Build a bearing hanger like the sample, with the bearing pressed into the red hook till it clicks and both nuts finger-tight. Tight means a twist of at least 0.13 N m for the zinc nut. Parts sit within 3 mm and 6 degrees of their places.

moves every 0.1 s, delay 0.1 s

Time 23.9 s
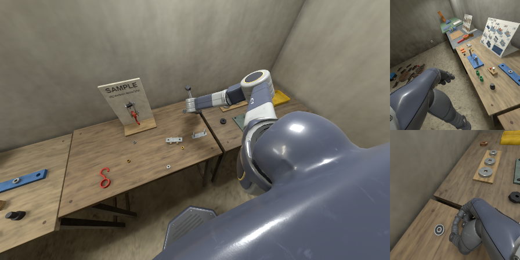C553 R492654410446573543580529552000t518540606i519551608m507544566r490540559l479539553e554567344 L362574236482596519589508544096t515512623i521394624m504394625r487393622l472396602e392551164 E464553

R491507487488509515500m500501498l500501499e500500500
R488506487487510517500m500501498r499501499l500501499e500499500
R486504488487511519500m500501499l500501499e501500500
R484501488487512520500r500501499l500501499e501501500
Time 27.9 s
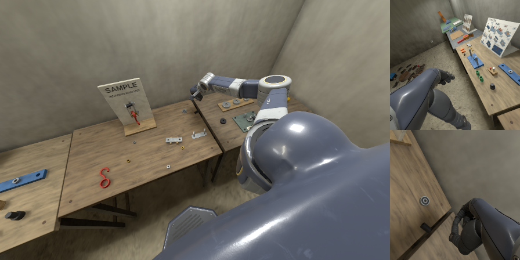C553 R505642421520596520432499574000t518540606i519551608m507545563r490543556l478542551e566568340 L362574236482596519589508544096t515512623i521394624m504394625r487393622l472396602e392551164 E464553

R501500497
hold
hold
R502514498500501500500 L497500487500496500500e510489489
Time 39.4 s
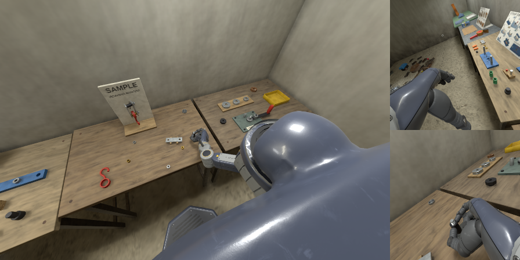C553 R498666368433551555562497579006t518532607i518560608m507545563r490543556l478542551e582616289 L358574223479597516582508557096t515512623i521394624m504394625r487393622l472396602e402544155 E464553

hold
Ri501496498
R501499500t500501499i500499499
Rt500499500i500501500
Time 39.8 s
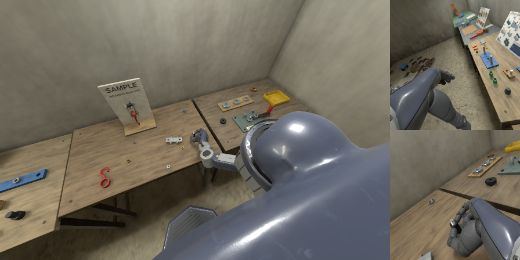C553 R498666368433551555562497579006t518532607i518560608m507545563r490543556l478542551e582616289 L358574223479597516582508557096t515512623i521394624m504394625r487393622l472396602e402544155 E464553

Rt500497500i500502500
Rt500496502i500503500
Rt500495501i500504500
Rt500494500i499507500m500499505r500498504l501498502
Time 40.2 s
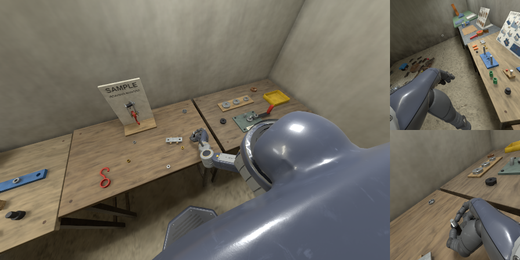C553 R498666368434551555562497579010t518529607i518562608m507545563r490543556l478542551e582616289 L358574223479597516582508557096t515512623i521394624m504394625r487393622l472396602e402544155 E464553

Rt499496499m500499506r500499504l500499502
Rt499499499m500500506r500498507l500498505
Rm500500506l500499504
R501497499m500499505r500500503
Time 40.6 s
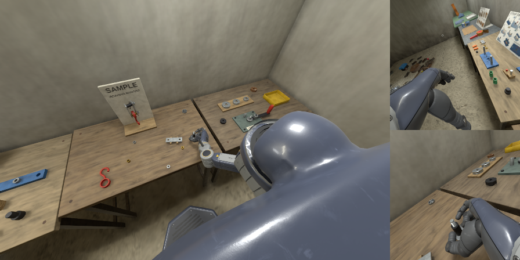C553 R498666368434551555562497579018t517524607i517569608m507544569r490541561l478540554e582616289 L358574223479597516582508557096t515512623i521394624m504394625r487393622l472396602e402544155 E464553

R501484499r500500502l500500502e506494505
R500471499r500500502e510486515
R491467495499499498500l501500502e506488517
R480470489497497497500r500500501e497497513
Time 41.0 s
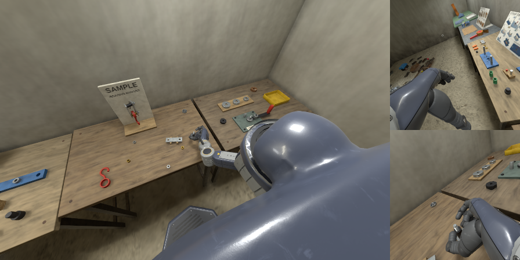C553 R498659368434551555562497578017t517524607i517569608m507543574r490540565l478539558e584613292 L358574223479597516582508557096t515512623i521394624m504394625r487393622l472396602e402544155 E464553

R467483482496495496500e484509511
R457497478496494494500l500500501e472518509
R453505476496494494500e464523506
R453507476496494494500
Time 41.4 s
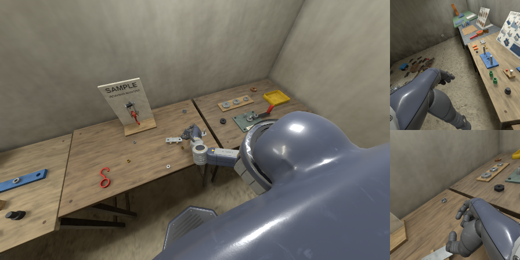C553 R487651362434557548557497582017t517524607i517569608m507543574r490540566l479539559e578616297 L358574223479597516582508557096t515512623i521394624m504394625r487393622l472396602e402544155 E464553

R453507476496494494500
R454508476496494494500
R458507478496494494500
R462506480497495494500
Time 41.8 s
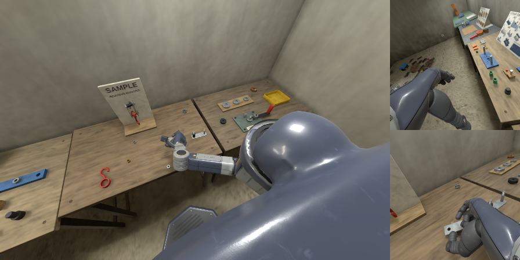C553 R463655349436568537548498588017t517524607i517569608m507543574r490540566l479539560e559627295 L358574223479597516582508557096t515512623i521394624m504394625r487393622l472396602e402544155 E464553

R466506482497496495500e463512480
R472506485498496496500e472505495
R476505487498496497500e479499513
R476505488498496497500
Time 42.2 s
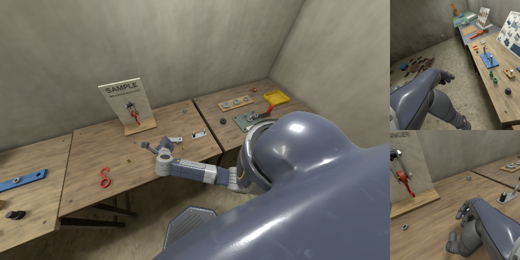C553 R449659342440574530542498591017t517524607i517569608m507543574r490540566l479539560e544632288 L359574223479597516582508557096t515512623i521394624m504394625r487393622l472396602e403544155 E464553

R468505485498496496500
R460506480497495494500
R454507476497494493500
R453508475497493493500e447480521
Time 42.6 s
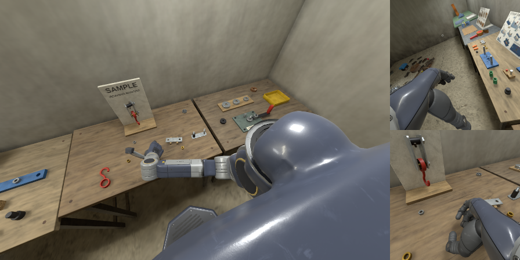C553 R433662334444580522536499593017t517524607i517569608m507543574r490540566l479539560e530628301 L358574223479597516582508557096t515512623i521394624m504394625r487393622l472396602e402544155 E464553

R457506477497494494500e451480512
R464504480497495495500e458483503
R479503487498496497500e474489499
R493500495
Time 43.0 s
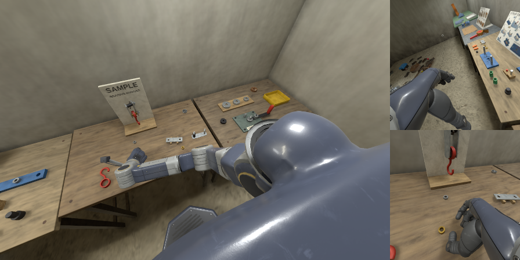C553 R417665325450585516529499596017t517524607i517569608m507543574r490540566l479539560e509620306 L359574223479597516582508557096t515512623i521394624m504394625r487393622l472396602e403544155 E464553

hold
hold
hold
hold
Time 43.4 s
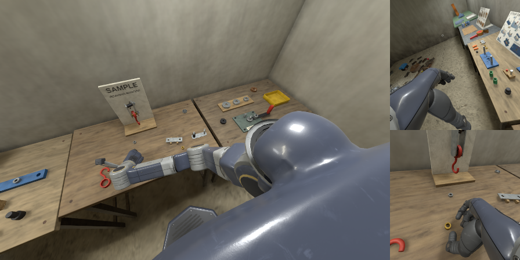C553 R413666323452586513526500596017t517524607i517569608m507543574r490540566l479539560e506619306 L359574223479597516582508557096t515512623i521394624m504394625r487393622l472396602e403544155 E464553

R496504502t500501500
R491508505
R491509505
R494510504
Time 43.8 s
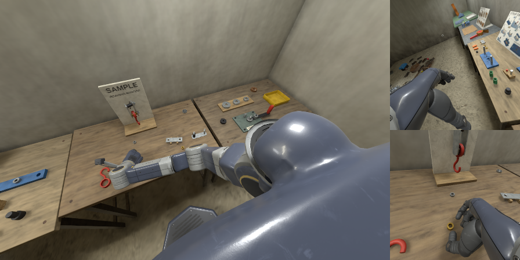C553 R411668324452586513526500596017t517525607i517569608m507543574r490540566l479539560e504618306 L359574223479597516582508557096t515512623i521394624m504394625r487393622l472396602e403544155 E464553

R498510503500500500500
R500509501
R501506500
hold
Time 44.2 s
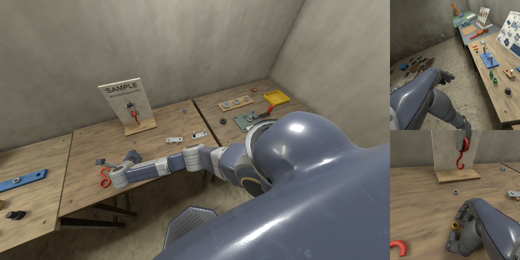C553 R408673325452587513526500596016t517525607i517569608m507543574r490540566l479539560e502617305 L359574223479597516582508557096t515512623i521394624m504394625r487393622l472396602e403544155 E464553

hold
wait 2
Rt500504500i500496500
Ri500495500
Rt500504500i500495500
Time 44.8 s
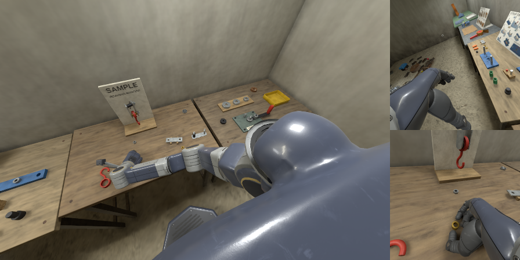C553 R408673325452587513526500596015t517526607i517568608m507543574r490540566l479539560e502617305 L359574223479597516582508557096t515512623i521394624m504394625r487393622l472396602e403544155 E464553

Ri501495500
Rt500502500i501495500
Rt500502500i501495500
Rt500503500i501495500
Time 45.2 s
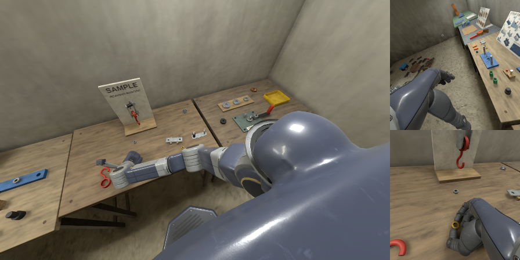C553 R408673325452587513526500596007t518530607i518561608m507543574r490540566l479539560e502617305 L359574223479597516582508557096t515512623i521394624m504394625r487393622l472396602e403544155 E464553

Rt499500500i500499500
R502497500t500502498i500498498r500500499l500500499
R505487501i500497498m500500497r500500497l500500497
R510476503t500501499i500498499
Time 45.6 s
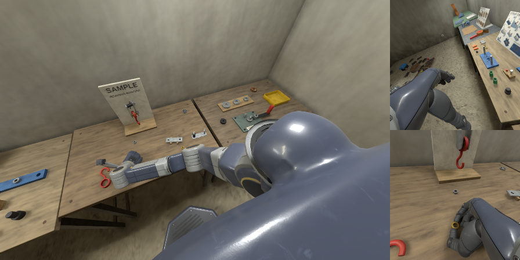C553 R409672325452587513526500596005t518531606i518559608m507543574r490540565l478539559e502617305 L359574223479597516582508557096t515512623i521394624m504394625r487393622l472396602e403544155 E464553

R524474509t500502500i501497499m500500497r500500497l501500498e524506511
R538478515m500500497r500501498l501501498
R546484518r500501498
R548490519i500496498m500501498r500501498
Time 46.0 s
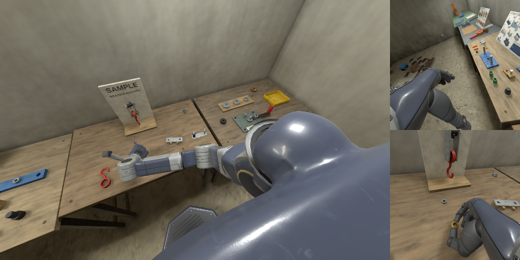C553 R421662330452587513526500596005t518532607i519559608m507543569r490541562l479540556e513620308 L359574223479597516582508557096t515512623i521394624m504394625r487393622l472396602e403544155 E464553

R548494519t500502498m500501498l500500499e546514489
R547496519r500501498l500500498e545513483
R548497519t500503498i501495498m500500498e542513472
R548498518m500500498r499501498e535515454
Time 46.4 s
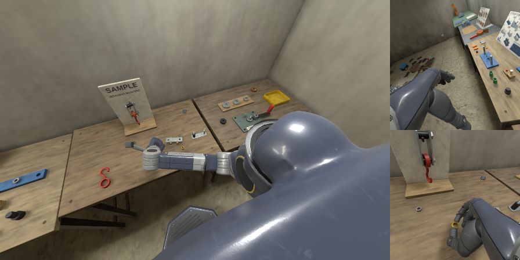C553 R441659339452587513526500597005t518532606i518559608m507544567r490542559l479541554e534627303 L359574222479597516582508557096t515512623i521394624m504394625r487393622l472396602e403544155 E464553

R544497517l500501499e518516433
R540496516e494513416
R541497517e474503414
R545497519e469495432
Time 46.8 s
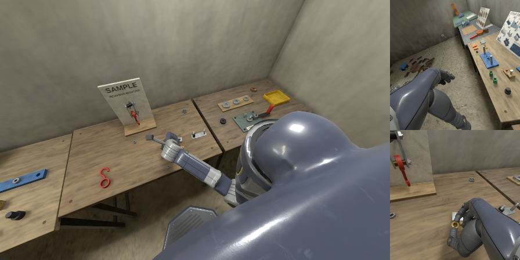C553 R459658346451586513526501597005t518532607i518559608m507544565r490542558l478541553e542634274 L358574223479597516582508557096t515512623i521394624m504394625r487393622l472396602e402544155 E464553

R549499518e477493457
R550498519e486495478
R549498519e492497491
R549497519e495499499
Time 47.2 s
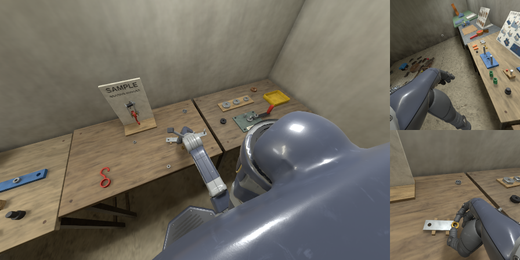C553 R481657355451586513526500596005t518532606i518559608m507544565r490542558l478541553e532632254 L359574223479597516582508557096t515512623i521394624m504394625r487393622l472396602e403544155 E464553

R548497519e497501505
R548497519
R548498519500500499500t499501499r500500499
R548499519t499500499i501496498m500500501r500499500l500499500
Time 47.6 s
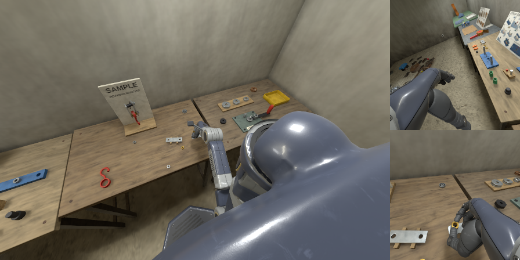C553 R502656364452587513526500596005t518532606i518559608m507544565r490542558l478541553e530632255 L358574223479597516582508557096t515512623i521394624m504394625r487393622l472396602e402544155 E464553

R544501517r500499501l500499501
R537505514m500500502r500499502l501499502
R525506509
R511503503
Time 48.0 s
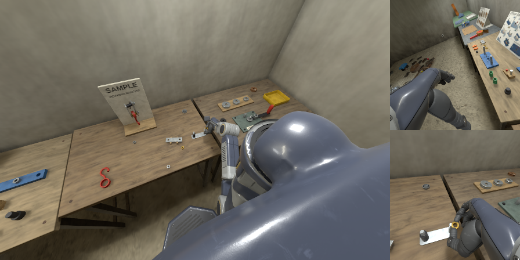C553 R519657370452587513526500597005t518531606i519559608m507544567r490541559l479540554e533633262 L358574223479597516582508557096t515512623i521394624m504394625r487393622l472396602e402544155 E464553

R503500500
hold
hold
R493502502
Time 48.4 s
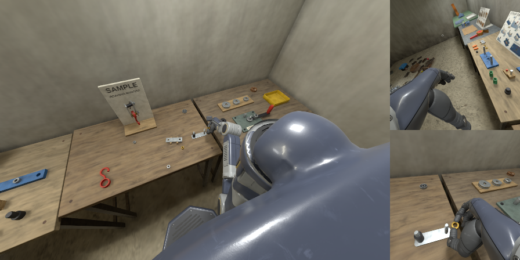C553 R520658371452587513526500596005t518531606i519559608m507544567r490541560l479540554e533634263 L358574223479597516582508557096t515512623i521394624m504394625r487393622l472396602e402544155 E464553

R487504504
R489503504
R494501503
R497501501
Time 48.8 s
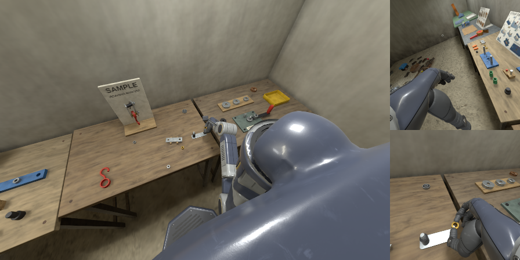C553 R516659372452587513526500596005t518531606i519559608m507544567r490541560l479540554e534634264 L358574223479597516582508557096t515512623i521394624m504394625r487393622l472396602e402544155 E464553

R500503500
R501504499
R501505499
hold
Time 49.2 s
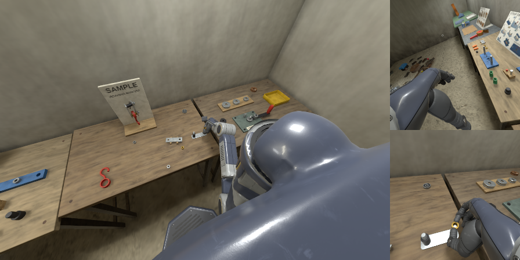C553 R515660373452587513526500596005t518531606i519559608m507544567r490541560l479540554e534634264 L358574223479597516582508557096t515512623i521394624m504394625r487393622l472396602e402544155 E464553

hold
hold
R501506500
R501513500
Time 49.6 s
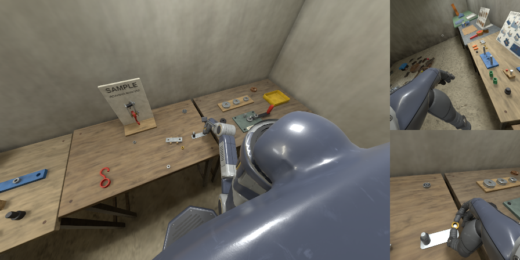C553 R515661373452587513526500596005t518531606i519559608m507544567r490541560l479540554e534634264 L358574223479597516582508557096t515512623i521394624m504394625r487393622l472396602e402544155 E464553

R501517500
R501518499
R501516499
R501513500
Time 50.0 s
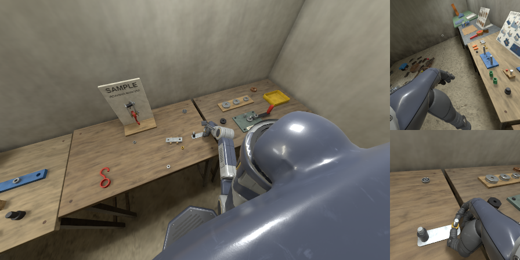C553 R515669373452587513526500596005t518531606i519559608m507544567r490541560l479540554e533633263 L358574223479597516582508557096t515512623i521394624m504394625r487393622l472396602e402544155 E464553

R501508500
hold
hold
hold
Rt500501500i500498499
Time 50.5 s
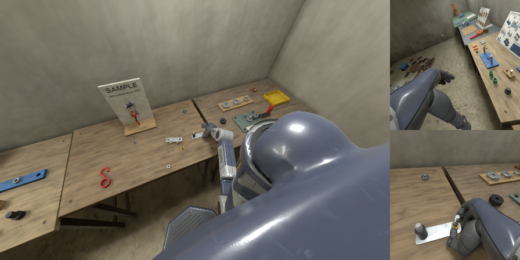C553 R515672373452587513526500596005t518531606i519559608m507544567r490541560l479540554e533633263 L358574223479597516582508557096t515512623i521394624m504394625r487393622l472396602e402544155 E464553

Rt500500499i500499500
Rt500498500i500502500
Rt500497500i500503500
Rt500496501i500504500
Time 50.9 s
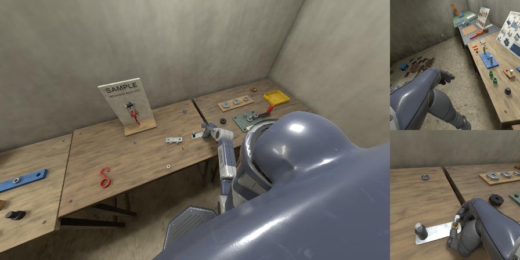C553 R515672373452587513526500596006t518531606i518560608m507544567r490541560l479540554e533633263 L358574223479597516582508557096t515512623i521394624m504394625r487393622l472396602e402544155 E464553

Rt499492500i499509500m500500502r500500502l500500501
Rt498488502i498515499m500499504r500499503l500500502
Rt498490501m500499505r500498503
Rt499495500m499500504r500499503l500500502
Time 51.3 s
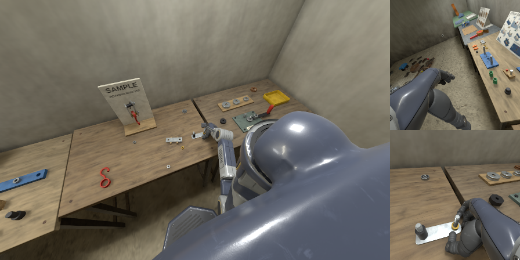C553 R515672373452587513526500596017t517524607i518567608m507544568r490541561l479540555e533633263 L358574223479597516582508557096t515512623i521394624m504394625r487393622l472396602e402544155 E464553

hold
Rt500500499m500500502r500500502l500500502
Rr500500502
R501492499
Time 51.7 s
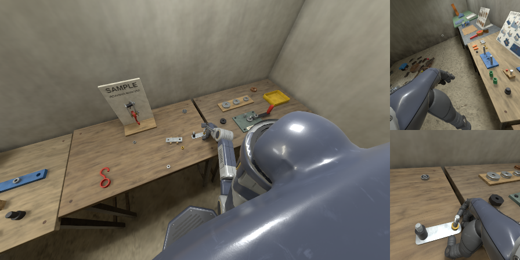C553 R515672373452587513526500596029t516517607i516577607m506543574r490540565l478540558e533633263 L358574223479597516582508557096t515512623i521394624m504394625r487393622l472396602e402544155 E464553

R501479499l501499501
R498471504
R494468512
R487476523500500501500
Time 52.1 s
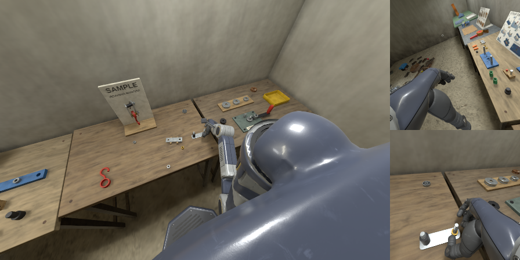C553 R514662374452587513527500596029t516517607i516577607m506543574r490540566l479539559e534634264 L358574223479597516582508557096t515512623i521394624m504394625r487393622l472396602e402544155 E464553

R480491534500500502500
R477503541e522496545
R476506542501500502500e519492547
R476507542
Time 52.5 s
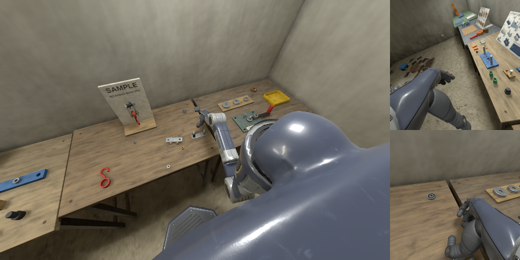C553 R505659390451586513526500596029t516517607i516577607m506543574r490540566l479539559e543633281 L358574223479597516582508557096t515512623i521394624m504394625r487393622l472396602e402544155 E464553

R475508541501500502500
R475508541
R475508541501501501500
R477508539501501502500
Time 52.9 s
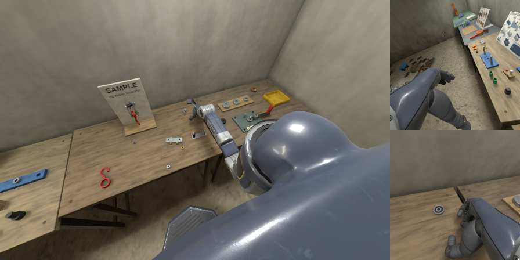C553 R495662406449585513526500597029t516517607i516577607m506543574r490540566l479539559e546627301 L358574223479597516582508557096t515512623i521394624m504394625r487393622l472396602e402544154 E464553

R481507533
R488504522501500501500
R496501509
hold
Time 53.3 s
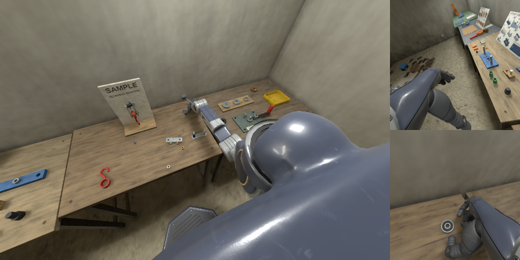C553 R486665420448584514526500597029t516517607i516577607m506543574r490540566l479539559e541619316 L359574222479597516582508557096t515512623i521394624m504394625r487393622l472396602e403544154 E464553

hold
R501500499
hold
hold
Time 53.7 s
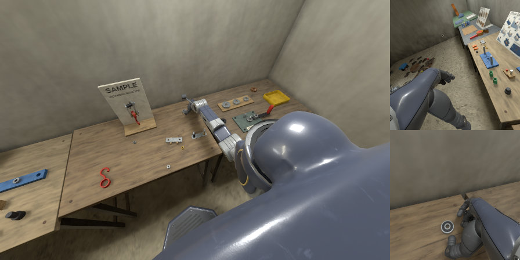C553 R486665421448584514526500596029t516517607i516577607m506543574r490540566l479539559e540619317 L359574222479597516582508557096t515512623i521394624m504394625r487393622l472396602e403544154 E464553

R500501499
hold
hold
R501500500
hold
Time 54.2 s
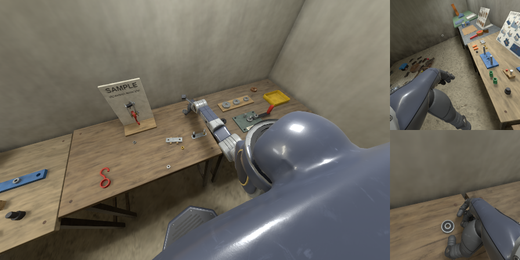C553 R486666421448584514526500596029t516517607i516577607m506543574r490540566l479539559e540619316 L359574222479597516582508557096t515512623i521394624m504394625r487393622l472396602e403544154 E464553

R500500500
R495502502
R490506504
R490509504
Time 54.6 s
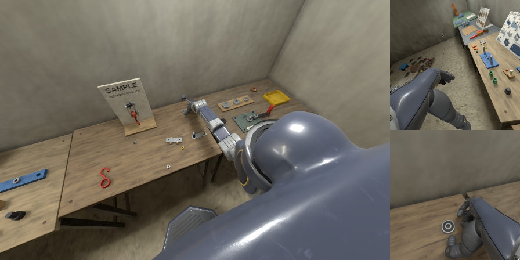C553 R485666421448584514526500596029t516517607i516577607m506543574r490540566l479539559e539619317 L359574222479597516582508557096t515512623i521394624m504394625r487393622l472396602e403544154 E464553

R492510503
R496510502
R499509500
R500505499
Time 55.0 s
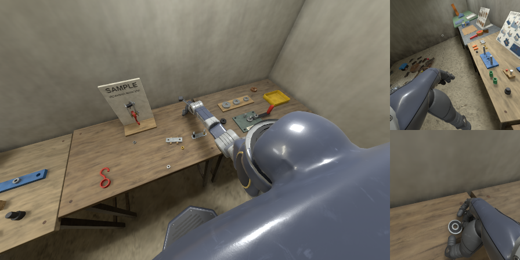C553 R481671423448584514526500597029t516517607i516577607m506543574r490540566l479539559e536616320 L359574222479597516582508557096t515512623i521394624m504394625r487393622l472396602e403544154 E464553

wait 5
Rm499500500
R501499499
hold
hold
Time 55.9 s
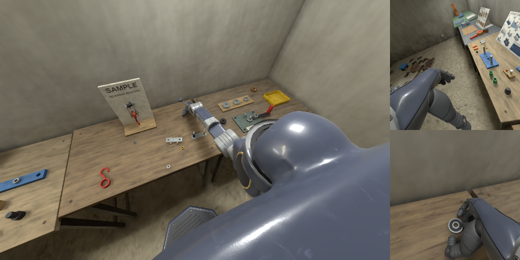C553 R481673423448584514526500596029t516517607i516577607m506543574r490540566l479539559e535616320 L359574222479597516582508557096t515512623i521394624m504394625r487393622l472396602e403544154 E464553

Rt501504499i500496500
Rt501505499i500495500m501500500
Ri500495500
Rt500503500i500495500
Ri501495500
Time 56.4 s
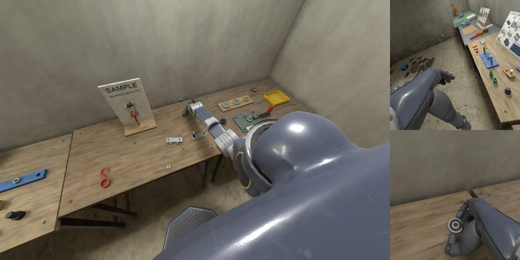C553 R481673423448584514526500596022t517521606i517572607m506543574r490540566l479539559e535616320 L359574222479597516582508557096t515512623i521394624m504394625r487393622l472396602e403544154 E464553

Ri500495500
Rt500499500i500500501
Rt500502499i500499499r500501499
Rt500504499i500497498m500500497r500500497l500500498
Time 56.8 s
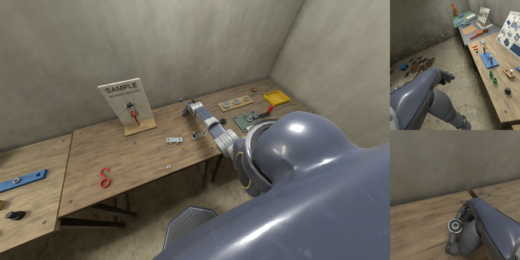C553 R481673423448584514526500596019t517522606i517568608m506543574r490540566l479539559e535616320 L359574222479597516582508557096t515512623i521394624m504394625r487393622l472396602e403544154 E464553

Rt501505499i501495498
Rt501505499i501494498m500500497r500500497l501500497
Rm500500497r500500497
Rt500505499m500500497r500500497l501501498
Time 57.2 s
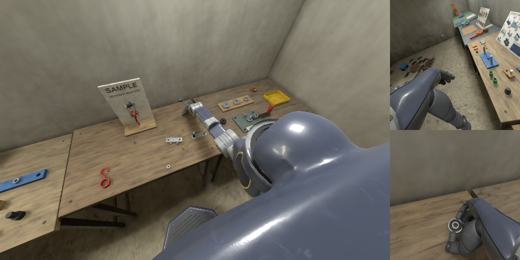C553 R481673423448584514526500596017t517524606i517568607m507543571r490540564l479539557e535616320 L359574222479597516582508557096t515512623i521394624m504394625r487393622l472396602e403544154 E464553

Rm500500497r500500497l500500498
Rm500500497r500500497l500500498
hold
R500498499m500500497r500501498l500501498
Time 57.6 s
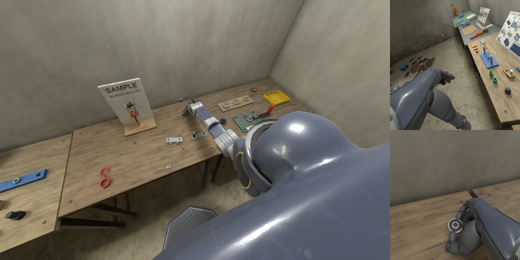C553 R481672423448584514526500596017t517524606i517568607m507544567r490540560l479539554e535616320 L359574222479597516582508557096t515512623i521394624m504394625r487393622l472396602e403544154 E464553

R495491492
R489484483e506509489
R481486470500499500500m500501498r500501499l500501499
R473492460500498500500
